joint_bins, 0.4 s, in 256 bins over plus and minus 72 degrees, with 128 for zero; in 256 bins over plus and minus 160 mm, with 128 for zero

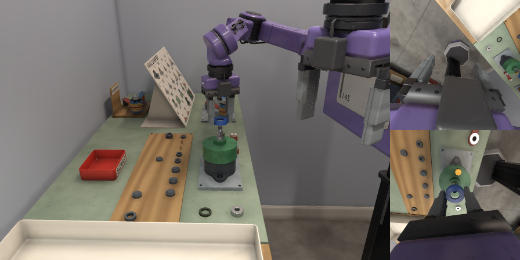R joints 109 48 79 115 -43 -107 3, 442 -153 172, 0 0 -100, -100 -10 0, 43. L joints 151 68 61 118 73 135 -159, 374 282 333, 0 0 -100, 38 -92 0, 94. Torso joints 776. Base. Camera 616 648 500, -11 -91 -41, -99 14 -3

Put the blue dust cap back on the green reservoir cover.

123 128 126 129 120 133 126 91 128 128 128 128 128 128 128 255 128 128 128 128
